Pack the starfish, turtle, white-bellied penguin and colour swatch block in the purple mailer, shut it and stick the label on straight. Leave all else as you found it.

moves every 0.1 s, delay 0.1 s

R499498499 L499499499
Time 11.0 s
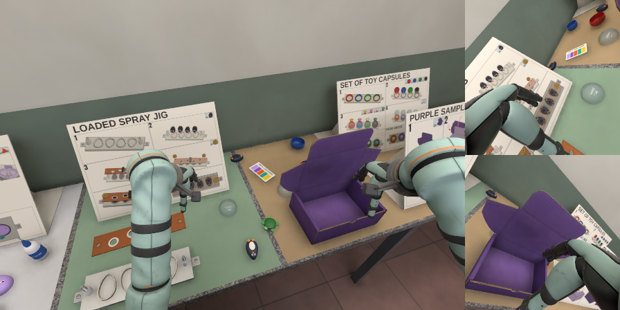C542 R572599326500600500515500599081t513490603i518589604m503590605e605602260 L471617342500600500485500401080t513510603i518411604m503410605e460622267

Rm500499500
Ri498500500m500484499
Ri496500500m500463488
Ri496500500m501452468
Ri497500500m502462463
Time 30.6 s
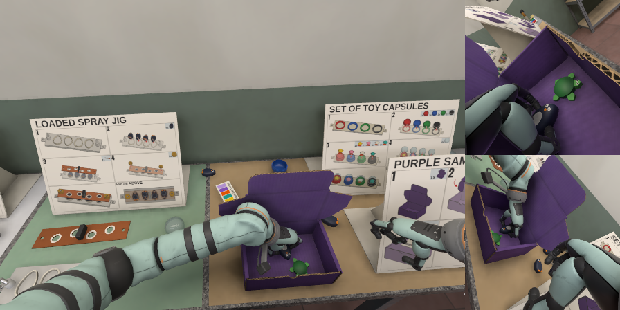C542 R580613303498600503445496583028t513511591i513567592m505537562e621599221 L534651319502600501405502468018t514481592i514440592m505462553e441611290

Lt499503500i500497500
Lt499505500i499495500m500501504
Lt499504499m500500505
Lt500503499m500500505
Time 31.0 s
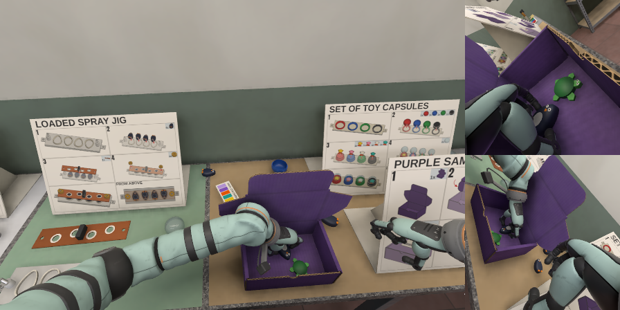C542 R580613303498600503445496583028t513511591i513567592m505537562e621599221 L534651319502600501405502468023t513485592i514437592m505462553e441611290

Li500499500m500500505
L499487499m500501504
L499466499m500501504
L498454500
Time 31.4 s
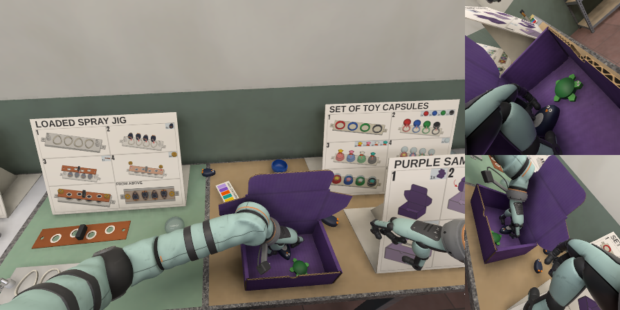C542 R580613303498600503445496583028t513511591i513567592m505537562e621599221 L534649319502600501405502468026t513488591i513434592m505463560e441610291

L495451499
L489453498
L480457496
L471461494
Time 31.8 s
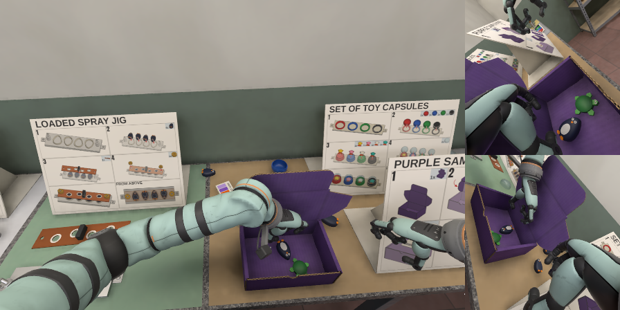C542 R580613303498600503445496583028t513511591i513567592m505537562e621599221 L532629318502600501405502468026t513488591i513434592m505463562e439604297

L463464493
L457466493
L456467492e463482503
L457467492e463480501
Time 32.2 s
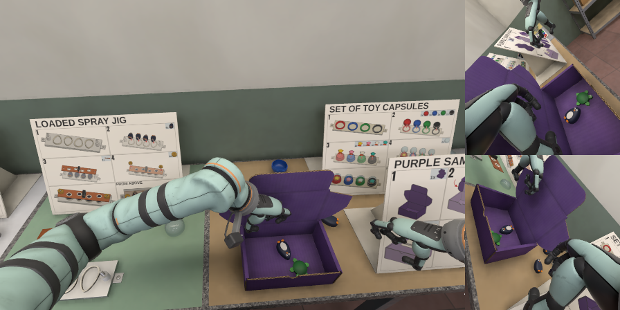C542 R580613302498600503445496583028t513511591i513567592m505537562e621599221 L517613316502600502405503468026t513488591i513434592m505463562e425596301

L457468493e462476499
L461472497
L466480503
L473489511499499501500
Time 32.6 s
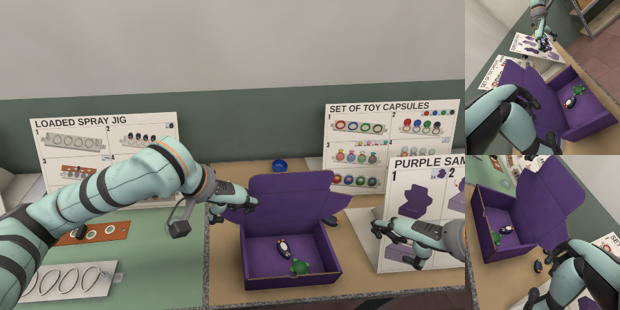C542 R580613302498600503445496583028t513511591i513567592m505537562e622599221 L499599313502600502405503468026t513488591i513434592m505463562e409587300

L480498520
L488508529500499500500e497507493
L495517537500498500500e507515496
L499523541500498500500e514517500
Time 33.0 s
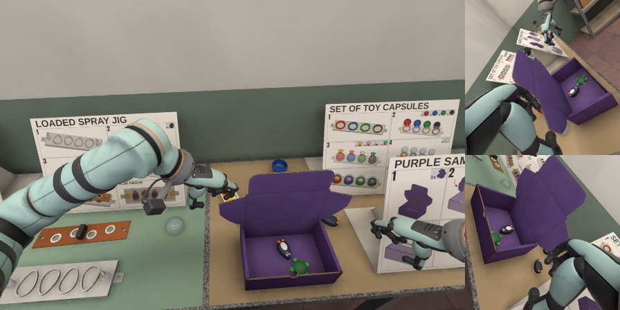C542 R581613303498600503445496583028t513511591i513567592m505537562e622599222 L490599322502600501406502467026t513488591i513434592m505463562e403585297

L502526544501498500500e518516502
L503527545501497500500e521514503
L503527544e523511505
L503527544501498500500e525509507
